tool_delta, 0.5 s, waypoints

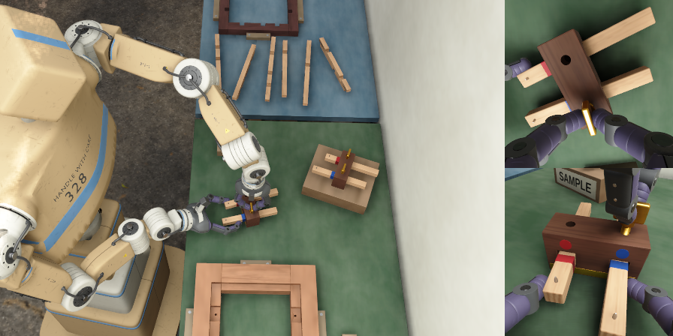R -16 1469 741, 80 46 38, 43 0 -90, 63, tips 0 -42 146, 0 38 147. L 41 1412 732, 0 100 0, 99 0 -11, 2, tips 0 10 146, 0 -9 146. Base. Camera 1495, 3 85 52, 100 -3 0

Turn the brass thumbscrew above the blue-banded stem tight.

R500499500502500498485t500514498i500479496 L500500499500500597498t500491496i500515493 B501500501
